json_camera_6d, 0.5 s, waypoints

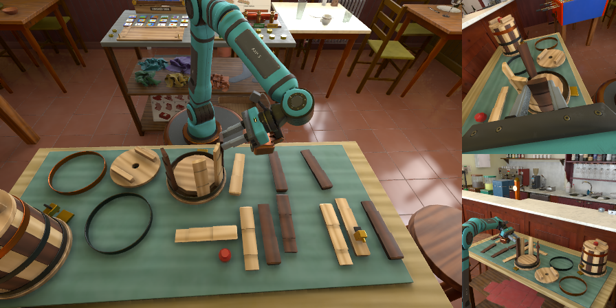R -18 -41 644, -89 38 24, -15 -76 64, 36. Base. Camera 661, 3 -64 -76
{"arm": {"position": [-0.018, -0.041, 0.644], "rotation": [-0.427, -0.534, -0.730, -0.147, -0.756, 0.638], "gripper": 0.036}, "base": [0.000, 0.000, 0.000]}

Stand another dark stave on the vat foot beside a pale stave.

{"arm": {"position": [-0.018, -0.041, 0.645], "rotation": [-0.425, -0.528, -0.735, -0.147, -0.761, 0.632], "gripper": 0.051}, "base": [-0.001, 0.001, 0.000]}
